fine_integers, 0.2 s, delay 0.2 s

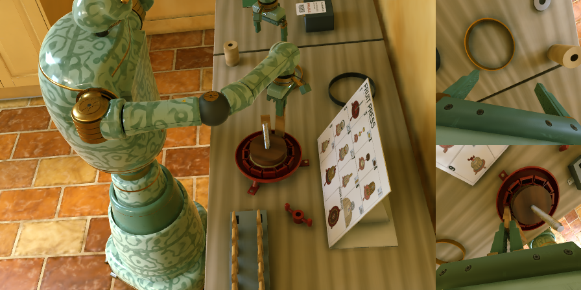R 532 -1 185, -10 -7 -99, -44 -89 11, 7. L 496 421 152, 0 0 -100, -79 62 0, 110. Base. Camera 603 -1290 1489, -15 66 -74, 99 7 -13
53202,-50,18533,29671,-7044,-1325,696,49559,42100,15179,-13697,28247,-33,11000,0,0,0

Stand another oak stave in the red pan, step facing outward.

52398,-7,17479,29618,-7195,-1261,14,49542,42070,15200,-13699,28243,-44,11000,3,-2,1
